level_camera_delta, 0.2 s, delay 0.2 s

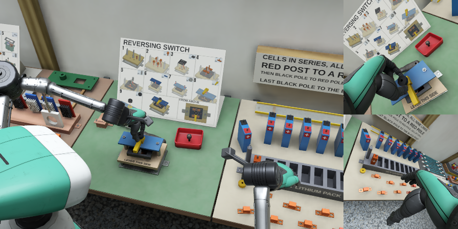R 218 858 586, 0 100 0, 68 0 73, 96, tips 15 -12 123, 21 106 124, 4 106 125, -13 107 122, -28 104 102. L -159 947 896, -1 100 -2, -35 -2 -94, 11, tips 15 -28 124, 15 -64 125, 6 -44 64, -10 -41 57, -22 -41 51. Base. Camera 1926, -4 69 72, 100 5 0

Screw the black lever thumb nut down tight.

R500500500 L502500499500596498489t501489497i502511496m500499499r499498499l500499500 B500500500
